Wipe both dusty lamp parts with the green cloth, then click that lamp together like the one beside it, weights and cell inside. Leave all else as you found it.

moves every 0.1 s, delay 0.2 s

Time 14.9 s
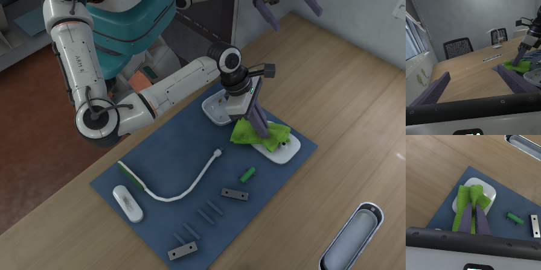C556 R546692381546587483465500406009e453642353 L570661457540507409408508461128e481693537

R514488509
R504476502
R493463495500500499500
R484457489500501500500
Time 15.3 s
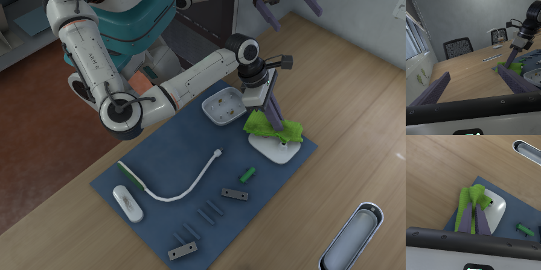C556 R553689385546587483466500406009e460641356 L570661457540508409408508461128e481693537

R473463482500502500500
R464474477500503500500
R458486473500504500500
R456494471500504501500
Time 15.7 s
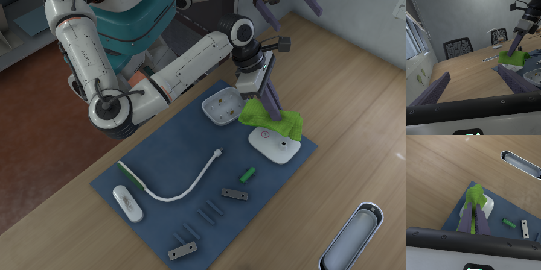C556 R545673379547587482463501407009e451634349 L570661457540507409408508461128e481693537

R455498470500504501500
R454500471500504501500
R454501471500504501500
R455501470500504500500
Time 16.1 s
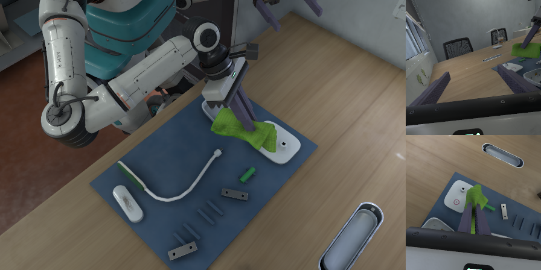C556 R525670366545587479457501410009e429630343 L570661457540507408408508461128e481693537

R455501470500504500500
R455501471500504501500
R455500471500504501500
R455500470500504500500
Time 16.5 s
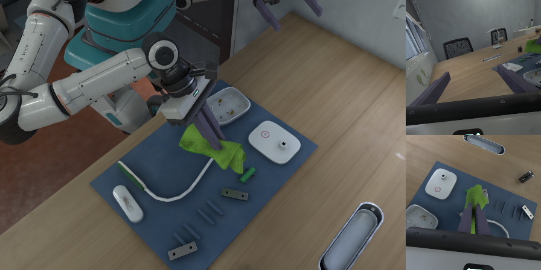C556 R506670353544586476452501412009e403621345 L570661457540507408408508461128e481693537

R455500470499504500500e449468526
R455501470499505500500
R456502471500505500500 L500500500
R457503472500504501500
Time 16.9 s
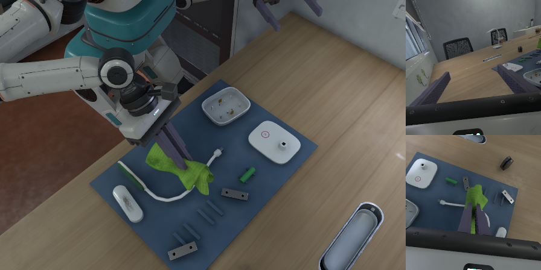C556 R486670340543586473448500415009e380607356 L570661457540507408408508461128e481693537

R466505478500503501500
R477507485
R488505492
R495502497
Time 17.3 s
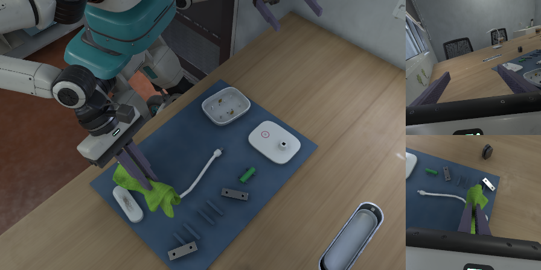C556 R470672330542586472444500417009e370599366 L570661457540507409408508461128e481693537

hold
hold
hold
hold
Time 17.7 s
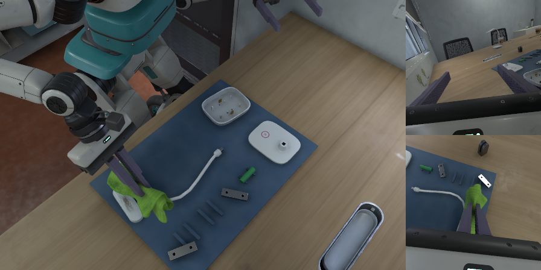C556 R468673328541587472444500417009e369599366 L570661457540507409408508461128e481693537

hold
hold
hold
hold
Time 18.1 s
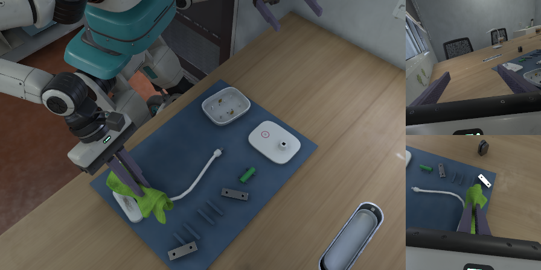C556 R468673328541587472443500417009e369599366 L570661457540507409408508461128e481693537

hold
hold
hold
hold
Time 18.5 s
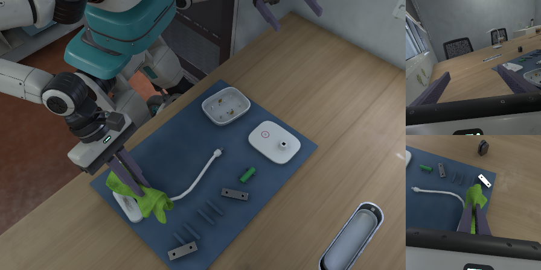C556 R468673328541587472444500417009e369599366 L570661457540507409408508461128e481693537

hold
R495508497
R490517493
R485526489
R484531488
R489530491
